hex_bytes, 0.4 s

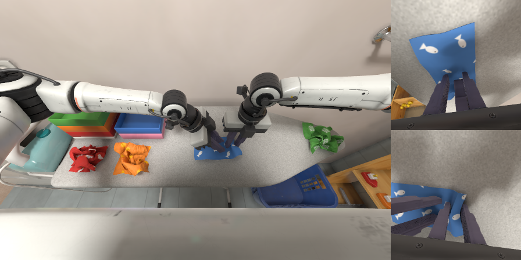R 144 450 247, -6 100 1, 100 6 0, 25. L 97 445 242, 58 82 1, 0 -1 100, 30. Base. Head 0 55. Camera 1343, 0 82 58, 100 0 0

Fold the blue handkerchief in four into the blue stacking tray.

8027EA80782B7F7808E8A800800800800800800C42800800800800800
